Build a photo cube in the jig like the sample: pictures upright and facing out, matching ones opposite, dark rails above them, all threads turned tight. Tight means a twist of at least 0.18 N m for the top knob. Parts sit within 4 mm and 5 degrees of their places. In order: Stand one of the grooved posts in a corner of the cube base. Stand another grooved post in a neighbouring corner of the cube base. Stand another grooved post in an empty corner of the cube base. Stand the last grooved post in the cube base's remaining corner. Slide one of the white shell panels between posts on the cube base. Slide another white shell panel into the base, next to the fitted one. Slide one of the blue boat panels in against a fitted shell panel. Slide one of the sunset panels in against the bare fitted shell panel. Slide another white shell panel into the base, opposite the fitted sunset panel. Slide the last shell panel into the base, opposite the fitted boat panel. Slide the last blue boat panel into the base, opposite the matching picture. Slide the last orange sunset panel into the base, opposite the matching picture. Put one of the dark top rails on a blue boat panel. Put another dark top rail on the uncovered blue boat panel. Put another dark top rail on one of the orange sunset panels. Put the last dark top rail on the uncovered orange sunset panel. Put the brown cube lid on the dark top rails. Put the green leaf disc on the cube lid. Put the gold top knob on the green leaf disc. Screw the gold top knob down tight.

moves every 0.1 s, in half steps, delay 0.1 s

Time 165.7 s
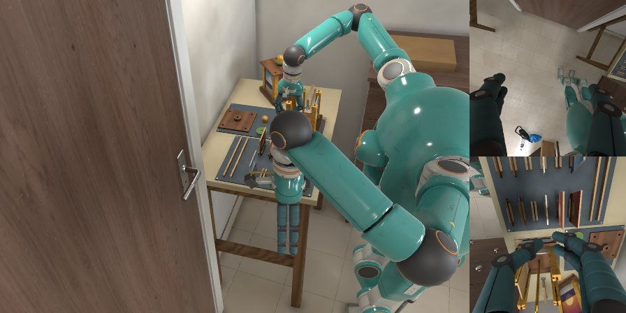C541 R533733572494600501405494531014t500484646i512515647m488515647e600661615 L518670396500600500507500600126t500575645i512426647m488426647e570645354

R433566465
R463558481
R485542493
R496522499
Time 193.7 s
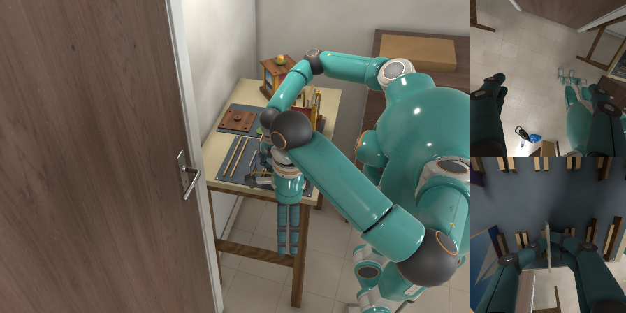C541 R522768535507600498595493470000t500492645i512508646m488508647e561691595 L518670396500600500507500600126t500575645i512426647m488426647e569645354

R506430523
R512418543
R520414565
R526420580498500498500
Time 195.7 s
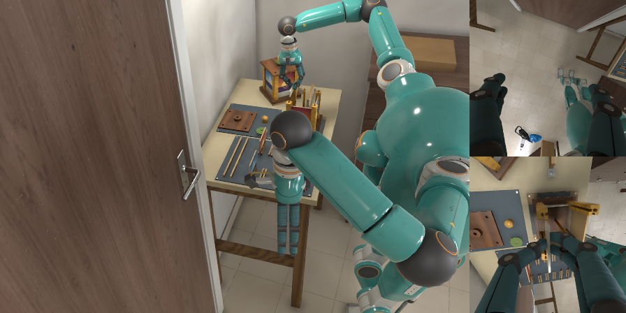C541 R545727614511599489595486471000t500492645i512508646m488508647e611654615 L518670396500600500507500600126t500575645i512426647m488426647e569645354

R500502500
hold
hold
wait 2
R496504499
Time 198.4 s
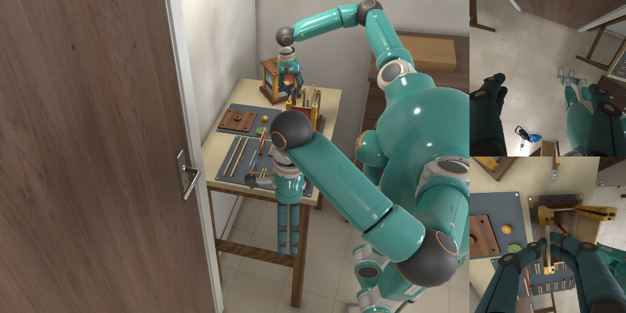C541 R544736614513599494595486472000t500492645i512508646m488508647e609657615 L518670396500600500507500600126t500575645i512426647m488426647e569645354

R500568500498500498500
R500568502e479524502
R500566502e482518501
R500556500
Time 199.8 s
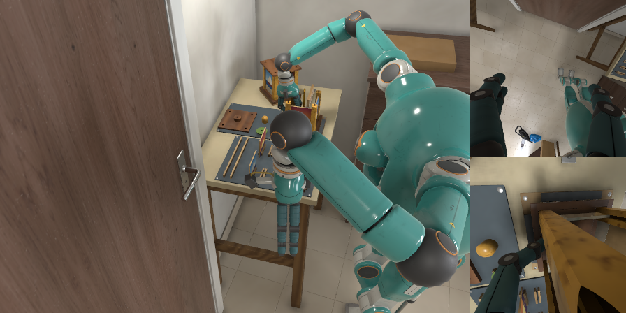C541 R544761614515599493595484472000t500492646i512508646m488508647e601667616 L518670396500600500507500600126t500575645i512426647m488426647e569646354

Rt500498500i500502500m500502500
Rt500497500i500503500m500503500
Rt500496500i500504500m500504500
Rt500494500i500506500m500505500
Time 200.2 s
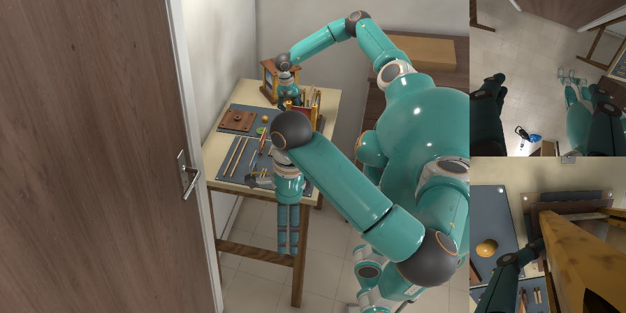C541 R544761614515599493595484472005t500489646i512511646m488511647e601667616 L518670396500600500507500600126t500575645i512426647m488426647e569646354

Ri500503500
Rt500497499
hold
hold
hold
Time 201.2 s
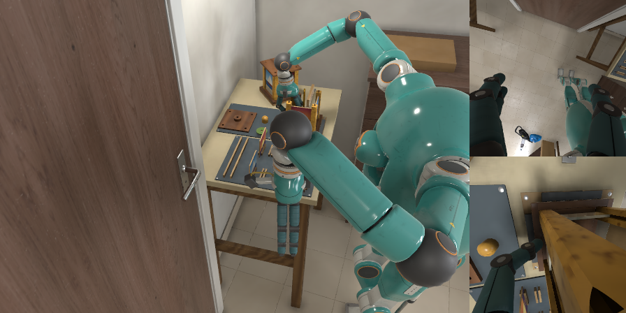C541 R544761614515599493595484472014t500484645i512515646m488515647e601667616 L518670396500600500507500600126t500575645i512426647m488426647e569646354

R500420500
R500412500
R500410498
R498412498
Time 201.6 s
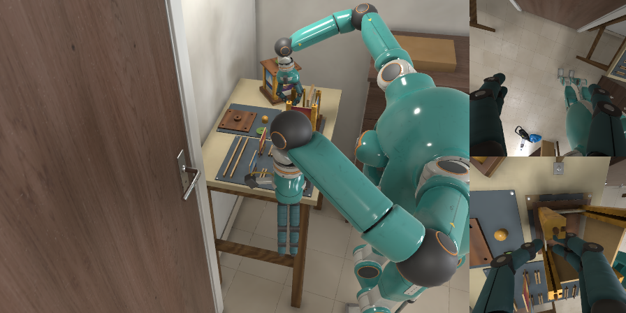C541 R544743614515599494595484472014t500484645i512515646m488515647e605661616 L518670396500600500507500600126t500575645i512426647m488426647e569645354

R491422494
R480436488500496500500
R460454474498478502500
R446466461495458505500
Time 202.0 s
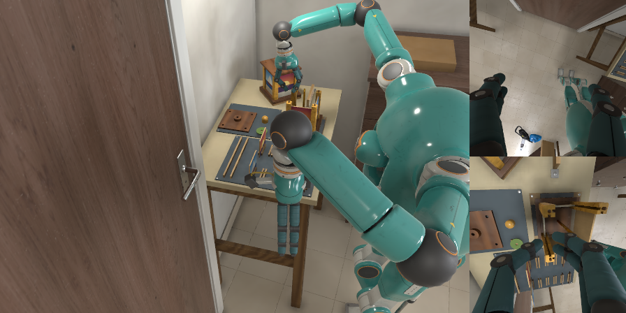C541 R541728612514599494595485475014t500484645i512515646m488515647e607657615 L518670396500600500507500600126t500575645i512426647m488426647e569646354

R443482445495440507500
R449494434495430507500
R458504431492424509500
R464506434492422509500
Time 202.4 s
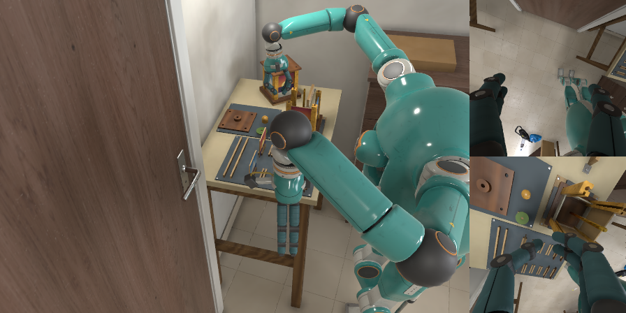C541 R529724600512599495597489520014t500484645i512515646m488515647e597661614 L518670396500600500507500600126t500575645i512426647m488426647e569646354

R467508437494422509500e465510491
R471510438494420509500
R473510438497420507500
R475512440497422507500
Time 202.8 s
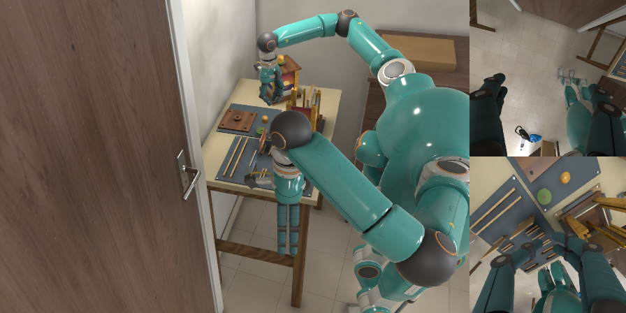C541 R522726587508600497570497572014t500484645i512515646m488515647e589664613 L518670396500600500507500600126t500575645i512426647m488426647e569646354

R476512443497422507500
R476512443497422507500
R476510443499422508500
R476512443499422508500
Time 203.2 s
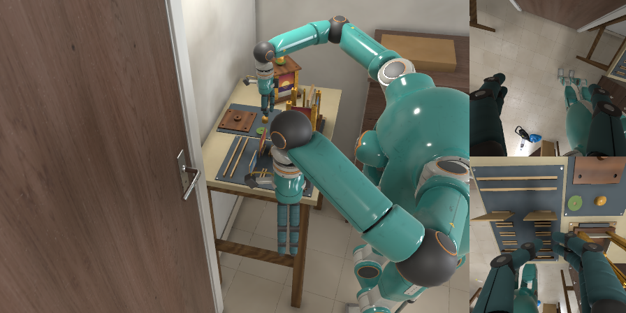C541 R517729574504600498519501598014t500484645i512515646m488515647e582669610 L518670396500600500507500600126t500575645i512426647m488426647e569646354

R477514441501420506500
R475514438501420506500
R475516436501420506500e458514474
R475518436503422505500e457512470
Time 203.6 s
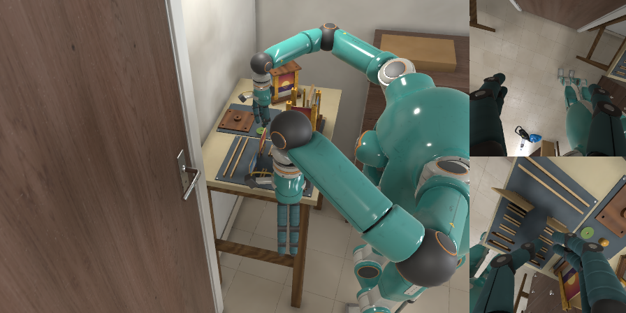C541 R512732561500600499461501592014t500484645i512515646m488515647e573673606 L518670396500600500507500600126t500575645i512426647m488426647e569646354

R472522432505422505500
R471528427503422505500
R469538425503424505500
R469544427505432505500
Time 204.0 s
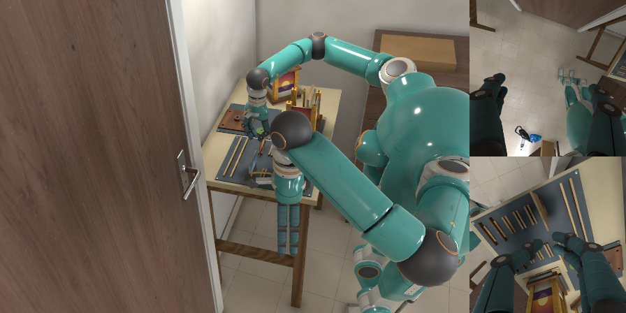C541 R506737546497600501417497555014t500484645i512515646m488515647e563677598 L518670396500600500507500600126t500575645i512426647m488426647e570645354

R478548445504456503500
R489546470502480500500
R496530489
R498512498
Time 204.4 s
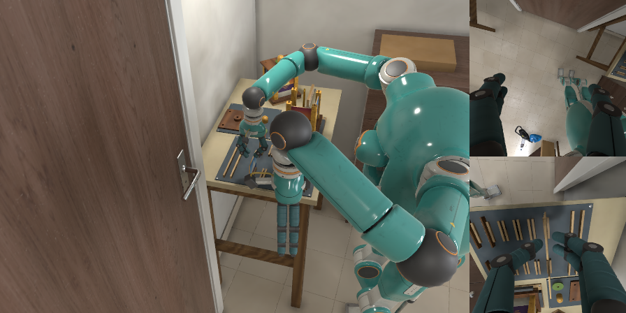C541 R502747536495600502405495530014t500484645i512515646m488515647e555683590 L518670396500600500507500600126t500575645i512426647m488426647e570645354

hold
hold
R500500500
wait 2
R500514498
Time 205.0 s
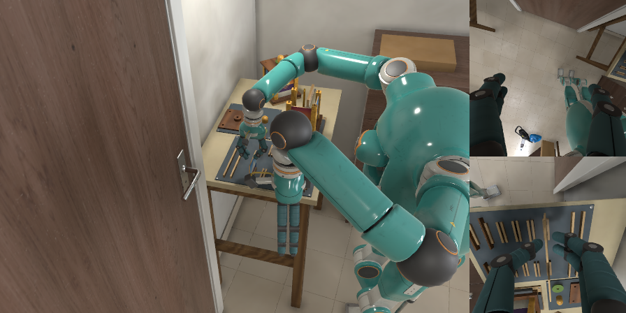C541 R501748536495600502405494530014t500484645i512515646m488515647e555684590 L518670396500600500507500600126t500575645i512426647m488426647e570645354

R503526496500500502500
R502532498
R500526500
R500516500
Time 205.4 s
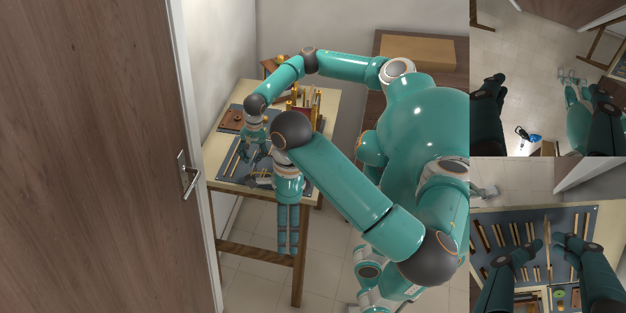C541 R502753536494600502405494530014t500484645i512515646m488515647e555686590 L518670396500600500507500600126t500575645i512426647m488426647e570645354

hold
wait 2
Rt500504500i500495500m500494499
hold
Rt500504500
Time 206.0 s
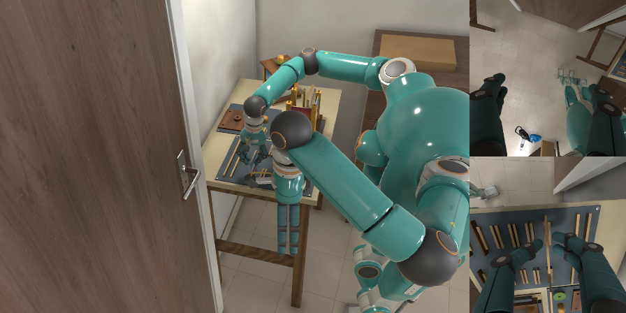C541 R502754536494600502405494530013t500484645i512514646m488514647e555687589 L518670396500600500507500600126t500575645i512426647m488426647e570645354

Rt500504500i500495500m500495500
Rt500504500i500495500m500496500
Rt500504500i500495500m500496500
Rt500501499i500499499m500499499
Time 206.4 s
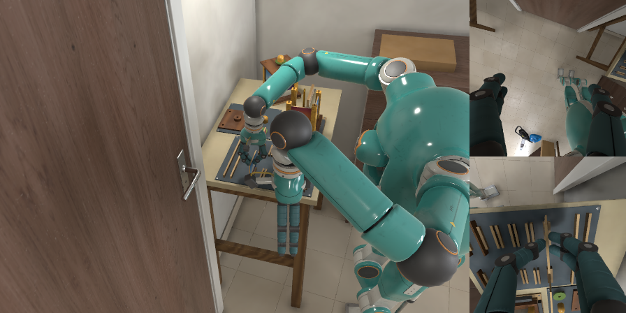C541 R502754536494600502405494530002t500489645i512508647m488508647e555687589 L518670396500600500507500600126t500575645i512426647m488426647e570645354

Rt500506497i500496498m500496498
Rt500511494i500493496m500492496
Rt500512494i500491496m500491496
Rm500491496
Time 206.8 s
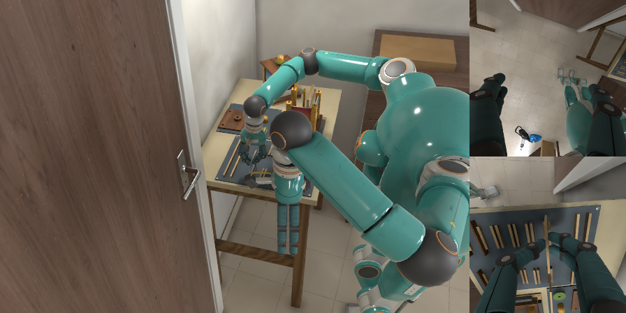C541 R502754536494600502405494530000t500490645i512507646m488508646e555687590 L518670396500600500507500600126t500575645i512426647m488426647e570645354

hold
hold
R500478498
R502454502500502500500
R507430516498512500500
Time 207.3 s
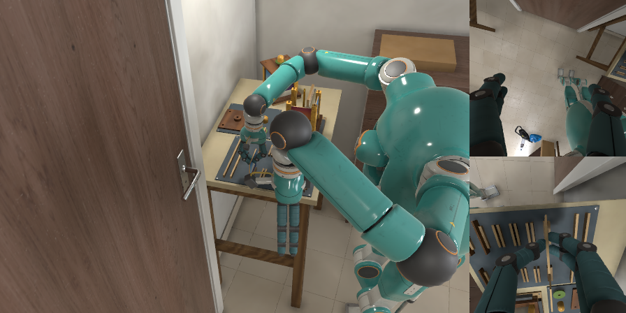C541 R502751536494600502405493530000t500491644i512507646m488507646e555687590 L518670396500600500507500600126t500575645i512426647m488426647e570645354

R518418532496524499500
R529418550496546497500
R535428564494566497500
R536442568493576497500
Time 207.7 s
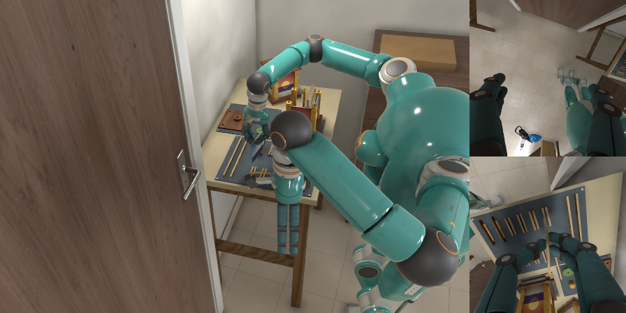C541 R506734544495600501415495553000t500491644i512507646m488507646e560678595 L518670396500600500507500600126t500575645i512426647m488426647e570645354

R534452566494578497500
R533458561494578497500
R532464559494576497500
R530468557495576495500e552466528
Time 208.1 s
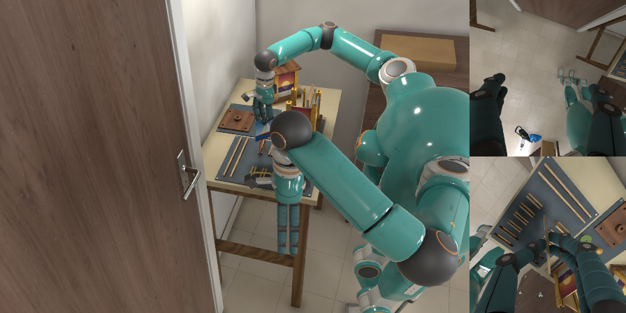C541 R513724558496600499458500591000t500491644i512507646m488507646e572671605 L518670396500600500507500600126t500575645i512426647m488426647e570645354

R530470555495578495500
R530470555495578495500
R528470554497576495500
R528474556497578493500
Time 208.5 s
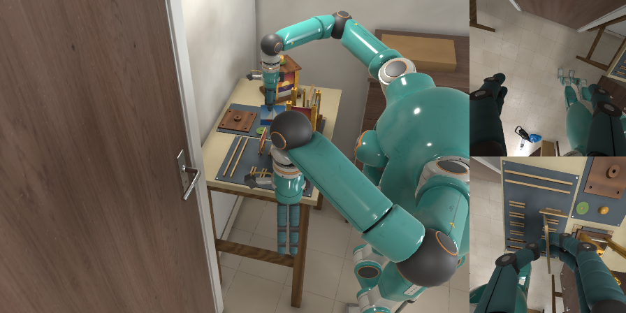C541 R520717569498600497514504599000t500491644i512507646m488507646e583665610 L518670396500600500507500600126t500575645i512426647m488426647e569645354

R530474557497578493500
R530474557497576493500
R530476557497576493500
R532478559498578491500
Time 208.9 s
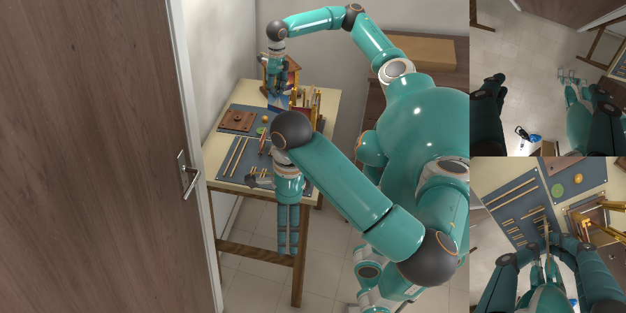C541 R526712581500600495566504575000t500491644i512507646m488507646e594660613 L518670396500600500507500600126t500575645i512426647m488426647e569645354

R533478561498578491500
R535480564500576492500
R536482568500576492500
R540488577500576492500
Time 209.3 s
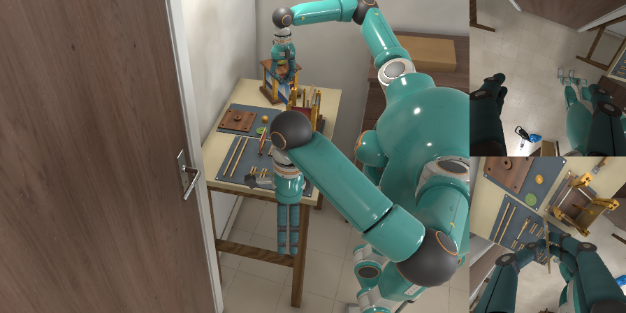C541 R534707595503600493596499527000t500491644i512507646m488507646e604655614 L518670396500600500507500600126t500575645i512426647m488426647e569645354

R544494581500574492500
R541510575501562492500
R533526561501546494500
R521538539501526496500
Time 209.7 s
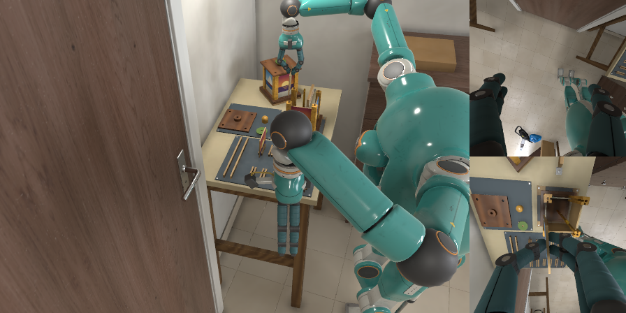C541 R543708611504600491597494477000t500491644i512507646m488507646e614650614 L518670396500600500507500600126t500575645i512426647m488426647e569645354

R509542518
R503530507
hold
R500500500
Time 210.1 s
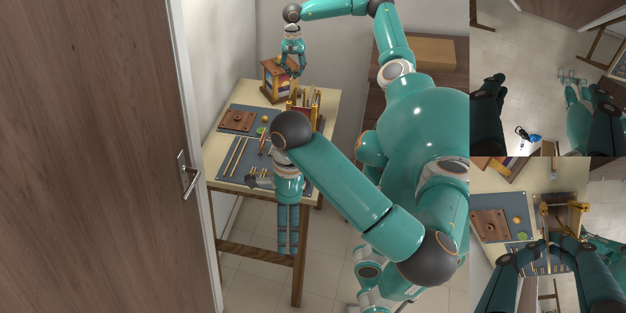C541 R545715615505599491595493470000t500491644i512507646m488507646e617650613 L518670396500600500507500600126t500575645i512426647m488426647e569645354

hold
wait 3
R500504498
R498510498
R498510500
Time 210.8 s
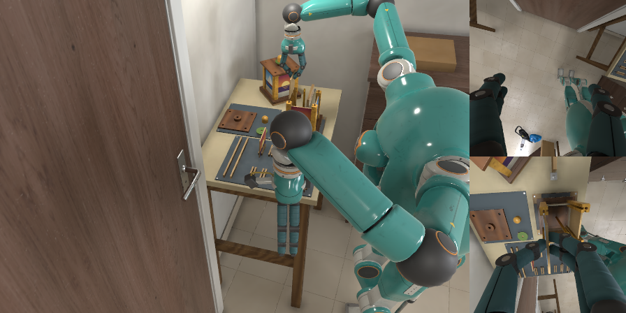C541 R545715615505599491595493470000t500491644i512507646m488507646e617650613 L518670396500600500507500600126t500575645i512426647m488426647e569645354

R500508502
R502506502
R503506505
R501508504
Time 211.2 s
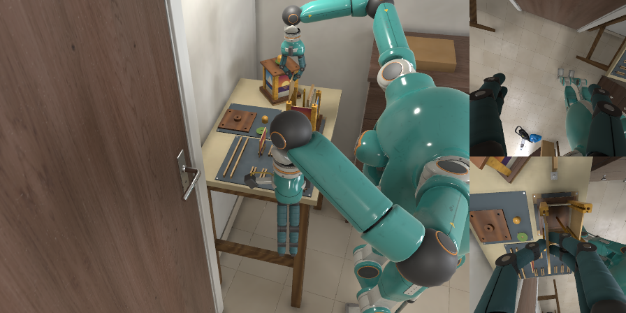C541 R545717615505599491595493470000t500491644i512507646m488507646e616650614 L518670396500600500507500600126t500575645i512426647m488426647e569645354

R500508502
R499506496502500498500
R497504493507500497500
R495502493509500496500
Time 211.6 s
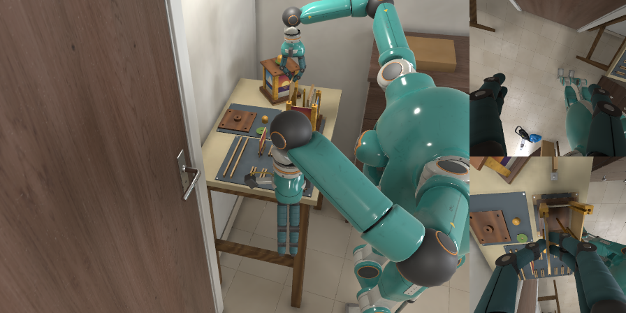C541 R545718615505600492595493470000t500491644i512507646m488507646e616650614 L518670396500600500507500600126t500575645i512426647m488426647e569645354

R495502493507500495500
R499502496504500499500
R500502498502500500500
hold
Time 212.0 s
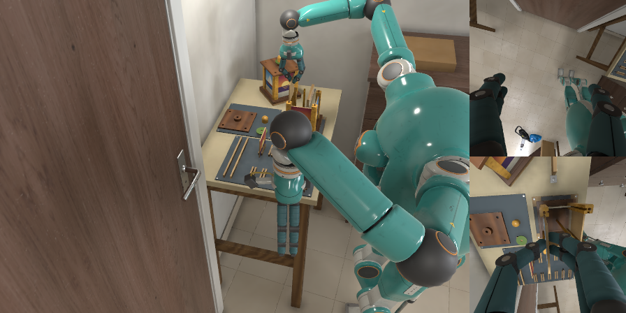C541 R544719614507600496595492470000t500491644i512507646m488507646e614651614 L518670396500600500507500600126t500575645i512426647m488426647e569645354

R500500500t500510496i500491496m500490496
R500504500
R500526500
R500550500
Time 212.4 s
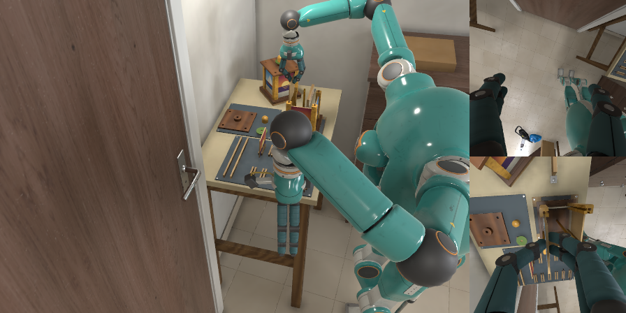C541 R544720614507600497595492470000t500491645i512507646m488507646e614651614 L518670396500600500507500600126t500575645i512426647m488426647e569645354

R500564500
R500568500
R500560500
R500550500
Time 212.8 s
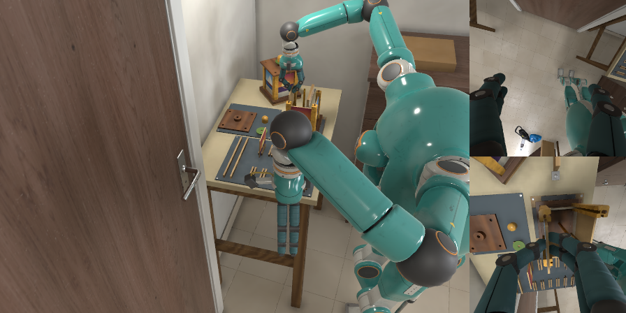C541 R544732614508600497595492470000t500491645i512507646m488507646e612654615 L518670396500600500507500600126t500575645i512426647m488426647e569645354

R500538500
R500528500
R500516500
hold
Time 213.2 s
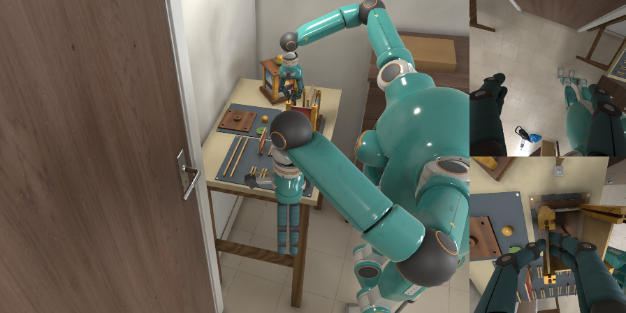C541 R544741614508600497595492470000t500491645i512507646m488507646e610656615 L518670396500600500507500600126t500575645i512426647m488426647e569645354

R500500500
hold
Rt500508497i500493497m500493497
Rt500503499i500498499m500498499
Rt500499500i500501500m500501500
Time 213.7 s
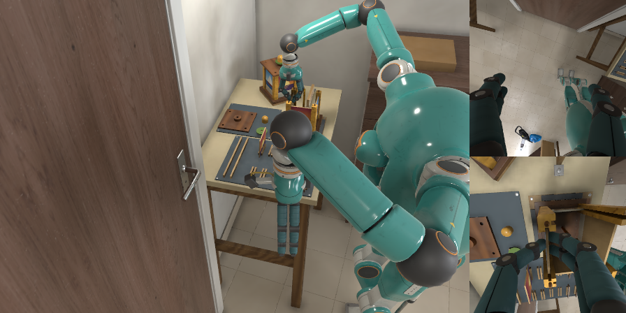C541 R544741614507600497595492470000t500490645i512507646m488507646e610657615 L518670396500600500507500600126t500575645i512426647m488426647e569645354

Rt500498500i500502500m500502500
Rt500497500i500503500m500503500
Rt500496500i500504500m500504500
Rm500504500
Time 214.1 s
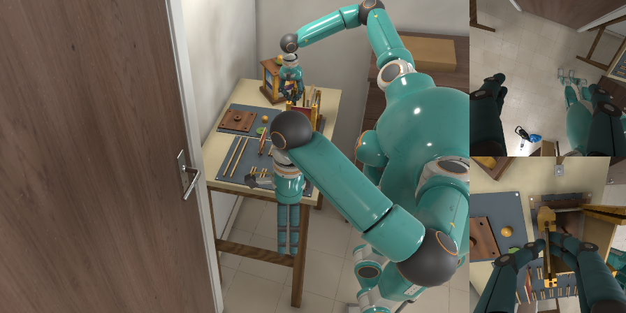C541 R544741614507600497595492470004t500488645i512510646m488509646e610657615 L518670396500600500507500600126t500575645i512426647m488426647e569645354

R500500500t500499500m500504500
Rm500504500
Rm500504500
Rm500504500
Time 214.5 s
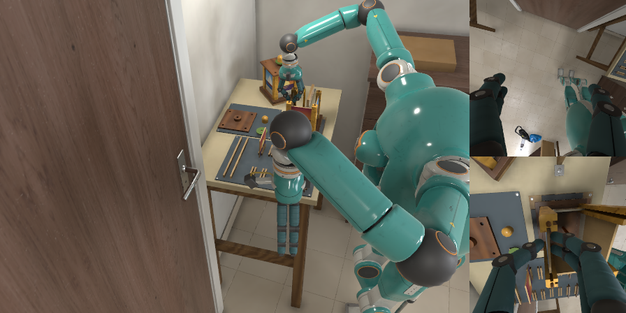C541 R544741614508600497595492470009t500486645i512512646m488511646e610657615 L518670396500600500507500600126t500575645i512426647m488426647e569645354

hold
R500500500
Rm500503501
R500496500
